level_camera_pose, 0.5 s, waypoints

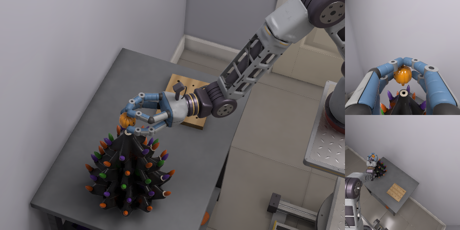R -55 1175 896, -94 -9 -32, -33 0 95, 0, tips 18 -4 144, 18 8 145, -18 27 150, -18 -26 149. Camera 1545, 4 79 61, 100 -4 0
R486794474406491468467500595000t500500500i500500500m500500500r500500500

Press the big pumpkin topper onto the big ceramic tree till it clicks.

R486796474t500503499i500493497m500487497r500513497
